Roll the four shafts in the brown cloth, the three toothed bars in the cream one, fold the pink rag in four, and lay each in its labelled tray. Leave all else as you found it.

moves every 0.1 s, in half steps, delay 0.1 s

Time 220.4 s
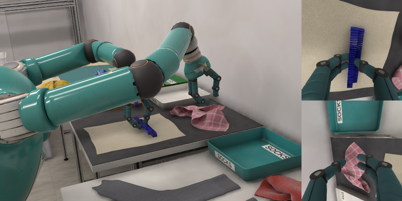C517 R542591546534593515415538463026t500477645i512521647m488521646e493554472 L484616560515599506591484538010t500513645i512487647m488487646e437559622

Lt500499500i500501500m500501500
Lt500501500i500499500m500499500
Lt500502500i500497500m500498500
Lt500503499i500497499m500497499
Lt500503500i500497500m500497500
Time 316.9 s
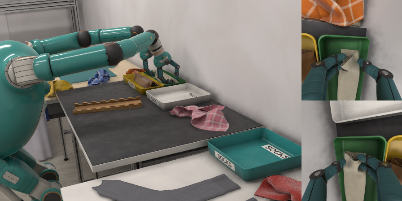C517 R517611692537592514414540467028t500477645i512521646m488523647e455563622 L498612744536592514586461533027t500523646i512478646m488478647e405563753

R497472495 L494472501
R497468495 L494468501
R495466495 L492466502
R492466493 L490466500
R490466492 L487466499
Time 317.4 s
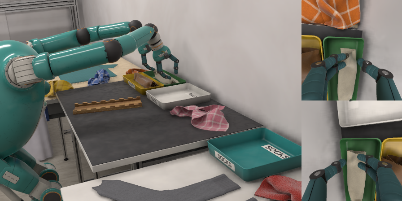C517 R517604691537592514414540467027t500477645i512521646m488522647e455559621 L497604745536592514586461533027t500523646i512478646m488478647e403559755

R488468490 L483468497
R482470492 L478468494
R478470490e498474480 L476470493e492492512
R473468489 L472470492e485480515
R473470487 L470472492e481476518
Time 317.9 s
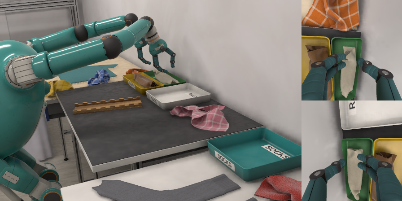C517 R512595688537592514414540467027t500477645i512521646m488522647e455554616 L492596743537592514586461533027t500523646i512478646m488478647e401555758

R482480492 L482480494
hold
hold
L500500500
hold
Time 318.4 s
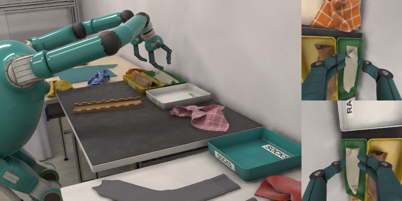C517 R509591686537592514414540467027t500477645i512521646m488522647e455551613 L488592742536592514586461534027t500523646i512478646m488478647e398552760

hold
B500499500
B500496500
B500493500
B500491500
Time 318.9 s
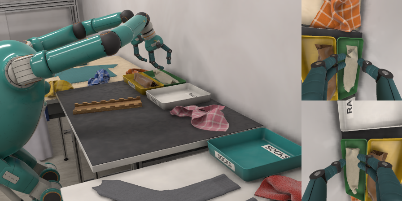C517 R509591686537592514414539467027t500477645i512521646m488522647e455551613 L488592742536592514586461534027t500523646i512478646m488478647e398552760

B500489500
B500486500
B500483500
B500481501
B500479501
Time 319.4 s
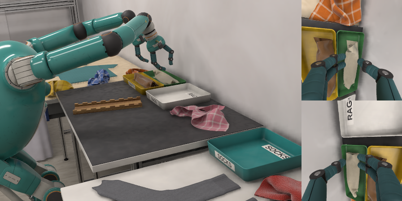C517 R511591680537592514414539467027t500477645i512521646m488522647e458551606 L491592736536592514586461534027t500523646i512478646m488478647e401552753

B500477500
B500475500
B500473500
R500500500 B500470501
B500469501
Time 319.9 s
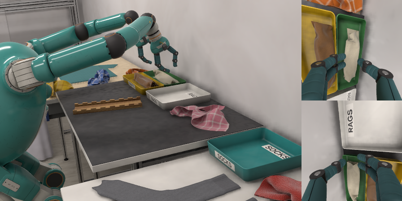C517 R516591668537592514414539467027t500477645i512521646m488522647e462551595 L495592724536592514586461534027t500523646i512478646m488478647e405552742

B500467500
B500466500
B500464501
B500463501
B500462500
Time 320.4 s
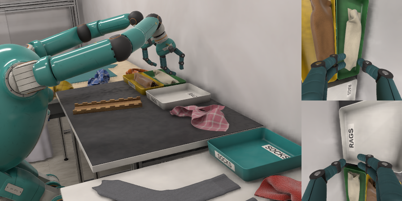C517 R522591652537592514414539467027t500477645i512521646m488522647e469551578 L501592707536592514586461534027t500523646i512478646m488478647e411552725

B500461500
B500461501
B500460501
B500460500
B500459500
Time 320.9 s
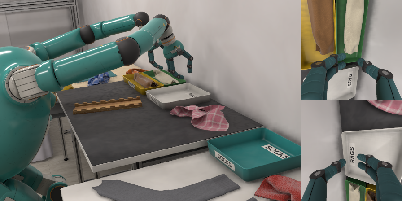C517 R530591633537592514414539466027t500477645i512521646m488522647e476551559 L509592688536592514586461534027t500523646i512478646m488478647e419552706

B500459501
B500459501
B500460501
B500461500
B500461500
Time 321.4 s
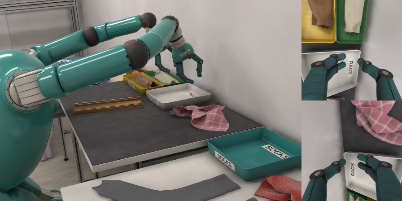C517 R537591613537592514415539466027t500477645i512521646m488522647e485551539 L516592668536592515585461534027t500523646i512478646m488478647e426552685

B500461500
B500462501
B500464501
B500465501
B500466500
